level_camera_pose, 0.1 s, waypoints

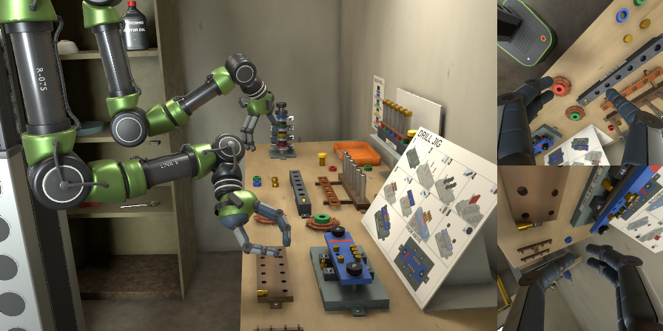R 42 416 829, 69 51 -50, 72 -51 48, 16, tips 0 -16 145, 12 17 146, -12 17 146. L 28 330 1337, 0 100 0, 75 0 66, 78, tips 0 48 146, 12 -47 147, -12 -47 147. Base. Camera 531, -1 29 96, 100 4 0
R510604457569551450572449548016t500500500i500500500m500500500 L507583584500600500575500566078t500500500i500500500m500500500 B500500500

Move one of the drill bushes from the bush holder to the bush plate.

R499614451592530477534460585018t500497500 L507582584t500499500 B499500500
